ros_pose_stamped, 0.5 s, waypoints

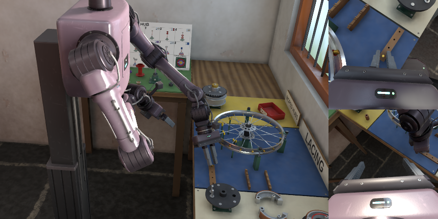R 259 158 171, 49 44 -75, 67 -74 0, 110. L 476 62 33, 30 -52 -80, -87 -50 0, 17. Base. Camera 314 -1125 952, -3 87 -50, 100 6 4
right_pose: {position: {x: 0.2588, y: 0.1582, z: 0.1710}, orientation: {x: -0.875, y: -0.335, z: -0.327, w: 0.126}}
right_gripper: {position: 0.1097}
left_pose: {position: {x: 0.4759, y: 0.0619, z: 0.0326}, orientation: {x: 0.821, y: -0.476, z: 0.274, w: 0.158}}
left_gripper: {position: 0.0171}
base: {forward: 0.0000, left: 0.0000, turn_left: 0.000}

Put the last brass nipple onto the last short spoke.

right_pose: {position: {x: 0.2589, y: 0.1583, z: 0.1710}, orientation: {x: -0.875, y: -0.335, z: -0.327, w: 0.126}}
left_pose: {position: {x: 0.4757, y: 0.0616, z: 0.0282}, orientation: {x: 0.821, y: -0.476, z: 0.275, w: 0.158}}
left_gripper: {position: 0.0002}
